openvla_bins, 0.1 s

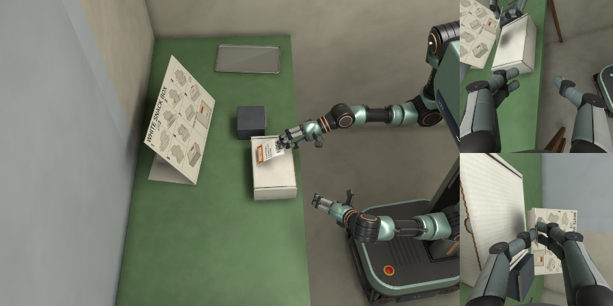R 191 -30 1727, -88 43 17, -40 -50 -77, 0, tips 0 -6 144, 12 6 146, -12 7 146. L 325 162 1610, -32 -26 91, 90 21 38, 56, tips 0 37 145, 12 -35 146, -12 -36 147. Base. Camera 2368, -6 -55 -83

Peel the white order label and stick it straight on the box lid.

127 127 128 128 128 128 0 128 128 128 128 128 128 128 128 128 128 128 128 128 128 128 112 128 128 128 128 128 128 128 128 128 128 128 128
